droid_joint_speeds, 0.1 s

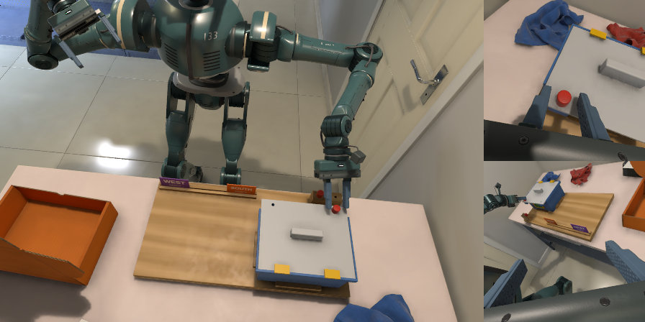R joints 38 65 30 141 -58 92 35, 267 -215 368, 49 68 -54, 67 -69 -26, 110. L joints 94 91 -98 113 -128 48 51, 507 481 160, 75 18 -64, 23 -97 0, 37. Torso joints 337. Base. Camera 906 240 868, -57 -4 -82, -14 99 5

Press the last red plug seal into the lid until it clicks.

[0.00, 0.00, 0.00, 0.00, 0.00, 0.00, 0.00, 0.00, 0.02, 0.30, 0.08, 0.18, 0.39, -0.18, -0.59, 0.66, 0.000, 0.000, 0.000, 0.00]
